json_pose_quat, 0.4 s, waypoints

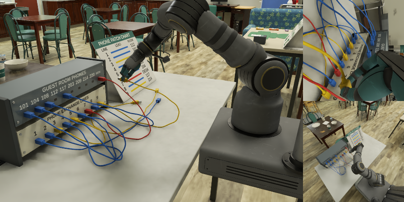R 533 -80 992, 53 -12 -84, 23 97 0, 5, tips 13 27 104, 14 50 106, 5 38 52. Base. Camera 48 768 1312, 37 -84 -39, -91 -40 0
{"arm": {"position": [0.533, -0.080, 0.992], "rotation": [0.281, 0.111, 0.953, -0.032], "gripper": 0.005, "thumb": [0.013, 0.027, 0.104], "index": [0.014, 0.050, 0.106], "middle": [0.005, 0.038, 0.052]}, "base": [0.000, 0.000, 0.000]}

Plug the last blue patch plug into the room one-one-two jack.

{"arm": {"position": [0.593, -0.010, 0.985], "rotation": [0.284, -0.022, 0.959, 0.012], "gripper": 0.000, "thumb": [0.014, 0.037, 0.101], "index": [0.015, 0.039, 0.103]}}
